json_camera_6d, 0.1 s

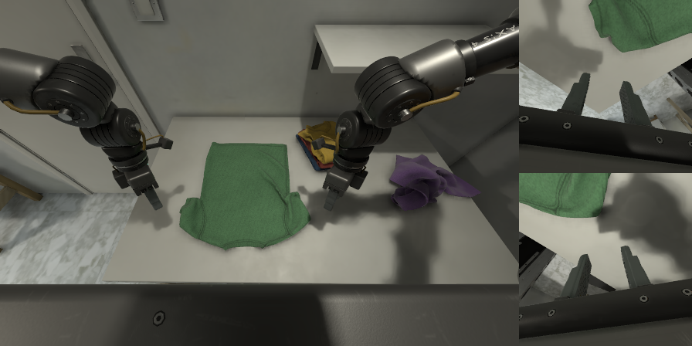R 196 71 497, -1 75 66, 63 -50 59, 43. L -282 69 499, 1 75 66, 62 51 -59, 42. Base. Head 0 54. Camera 572, 0 -58 -81
{"right": {"position": [0.196, 0.071, 0.497], "rotation": [-0.775, -0.419, 0.473, 0.632, -0.505, 0.588], "gripper": 0.043}, "left": {"position": [-0.282, 0.069, 0.499], "rotation": [0.782, -0.417, 0.463, 0.623, 0.510, -0.593], "gripper": 0.042}, "base": [0.000, 0.000, 0.000], "head": [0.000, 0.951]}

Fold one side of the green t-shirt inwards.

{"right": {"position": [0.205, 0.061, 0.498], "rotation": [-0.717, -0.470, 0.515, 0.697, -0.482, 0.531], "gripper": 0.043}, "left": {"position": [-0.292, 0.059, 0.501], "rotation": [0.726, -0.463, 0.508, 0.687, 0.486, -0.540], "gripper": 0.043}, "base": [0.000, 0.000, 0.000], "head": [-0.001, 0.949]}
